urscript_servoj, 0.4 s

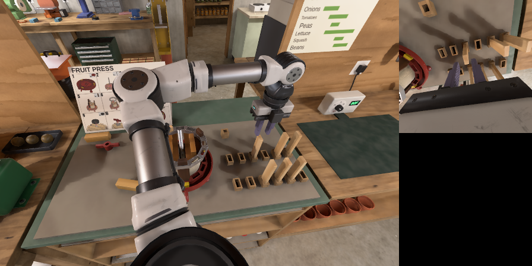R joints -18 107 85 105 72 90 -88, 626 -286 1055, 0 0 -100, 0 -100 0, 28. Torso joints 676. Base. Camera 250 -12 1469, 69 -10 -72, -14 -99 0
servoj([-0.3151, 1.8707, 1.4844, 1.8278, 1.2551, 1.5756, -1.5302])
rq_move(190)
set_torso([0.676])
set_base([0.000, 0.000, 0.0000])

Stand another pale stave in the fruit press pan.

servoj([-0.3085, 1.8373, 1.5338, 1.8470, 1.3013, 1.5312, -1.5401])
rq_move(255)
